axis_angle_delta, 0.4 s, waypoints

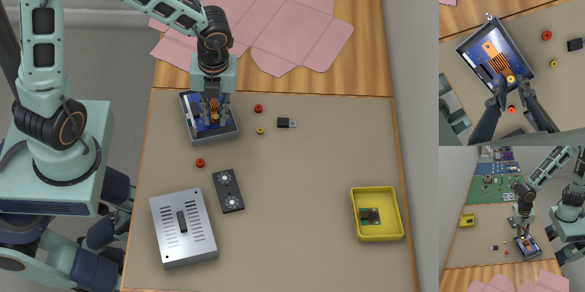R 348 132 61, 0 0 -100, 100 -2 0, 22. Base. Camera 417 -712 1176, -4 56 -82, 100 6 -1

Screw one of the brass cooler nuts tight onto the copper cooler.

position: 0.6 0.4 0.0; rotation: 0.00 0.00 1.00 52.3
base: 0.0 0.0 0.0
